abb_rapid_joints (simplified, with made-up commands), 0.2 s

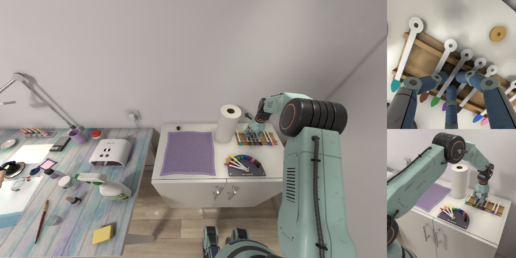R joints 12 49 70 2 51 73, 589 -131 23, 1 0 -100, 7 -100 1, 17, tips 0 -17 147, 14 9 146, -14 8 146. Torso joints 253. Base. Camera 51 215 697, 65 4 -76, 6 -100 0
MoveAbsJ [11.9,49.4,70.5,2.1,50.9,72.9], v10, fine, tool0;
g_MoveTo 17.2;
Set_thumb [0.0,-16.5,146.7];
Set_index [14.4,8.7,146.1];
Set_middle [-14.3,8.1,146.3];
Set_torso [252.6];
Set_base [0.0,0.0,0.0];

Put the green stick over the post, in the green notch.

MoveAbsJ [11.9,49.7,70.5,2.1,50.6,72.9], v20, fine, tool0;
g_MoveTo 16.8;
Set_index [14.2,8.9,146.1];
Set_middle [-14.3,7.9,146.3];
Set_base [0.0,-0.2,0.0];
